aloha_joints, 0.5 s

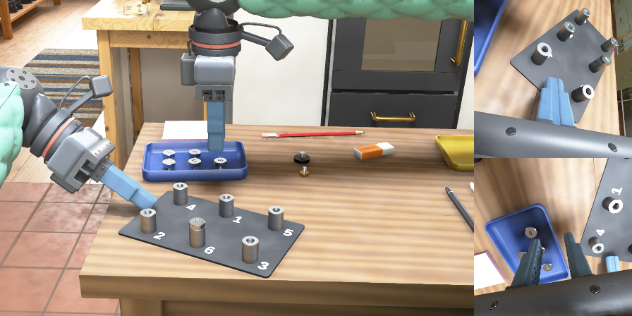R joints 93 48 -90 99 -88 91 7, 805 -252 891, 0 0 -100, -70 71 0, 29. L joints 68 10 -63 65 116 -102 -65, 803 -128 838, -66 -48 -58, -71 64 28, 0. Torso joints 519. Camera 234 258 1227, 65 -62 -43, -69 -73 1
[1.192, 0.182, -1.092, 1.141, 2.023, -1.779, -1.141, 0.00, 1.615, 0.837, -1.576, 1.729, -1.538, 1.591, 0.114, 0.27, 0.519]

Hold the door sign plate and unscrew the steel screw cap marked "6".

[1.193, 0.181, -1.096, 1.141, 2.017, -1.778, -1.139, 0.00, 1.638, 0.792, -1.583, 1.900, -1.514, 1.590, 1.215, 0.27, 0.517]
